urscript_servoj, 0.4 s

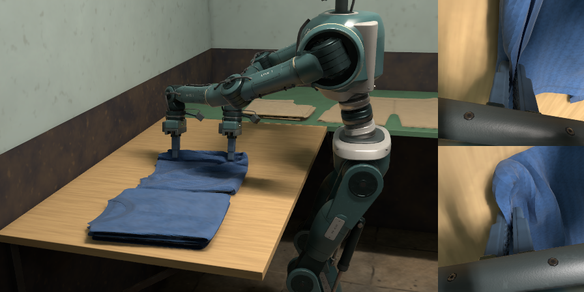R joints 65 21 -94 101 66 -68 81, 376 22 841, 1 26 -97, -1 97 26, 7. L joints 65 -13 -60 27 39 -89 37, 572 29 842, -1 20 -98, -1 98 20, 7. Torso joints 443. Base. Camera -6 1740 1489, 23 -92 -33, -97 -23 -3
servoj([1.1278, 0.3715, -1.6333, 1.7626, 1.1498, -1.1796, 1.4211]) # right
rq_move(240) # right
servoj([1.1275, -0.2182, -1.0463, 0.4650, 0.6738, -1.5611, 0.6426]) # left
rq_move(239) # left
set_torso([0.443])
set_base([0.000, 0.000, 0.0000])

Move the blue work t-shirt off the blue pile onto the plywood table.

servoj([1.1315, 0.3505, -1.6548, 1.7399, 1.1423, -1.2029, 1.4290]) # right
rq_move(157) # right
servoj([1.1133, -0.2098, -1.0264, 0.4629, 0.6872, -1.5236, 0.6247]) # left
rq_move(156) # left
set_base([0.000, 0.000, 0.0001])
